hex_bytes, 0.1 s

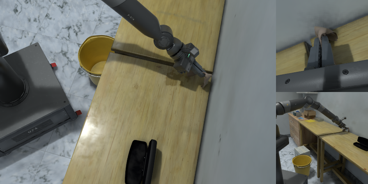R 269 954 509, 73 59 -34, -42 0 -91, 3. Camera 1700, 2 91 41, 100 -2 0

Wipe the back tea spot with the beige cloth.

80A8267368007E2800FFC
